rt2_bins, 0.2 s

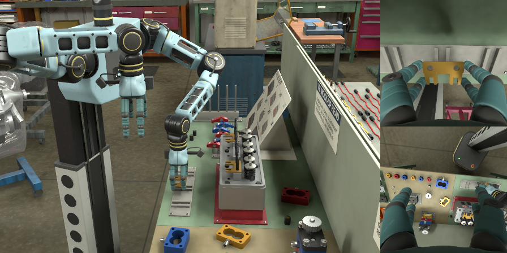R 330 -291 399, 0 0 -100, -44 90 0, 112, tips 19 -66 131, 19 66 131, -19 66 131, -19 -66 131. L 295 23 42, 0 0 -100, 34 -94 0, 71, tips 19 42 131, 19 -44 131, -19 -42 131, -19 41 131. Base. Camera 896 -1171 831, -39 83 -40, 91 41 -2

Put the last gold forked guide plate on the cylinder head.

0 128 128 128 128 128 128 0 128 128 128 128 128 128 128 128 128 128 128 128 128 127 131 128 128 128 128 128 128 128 128 128 128 128 128 128 128 128 128 128 128 128
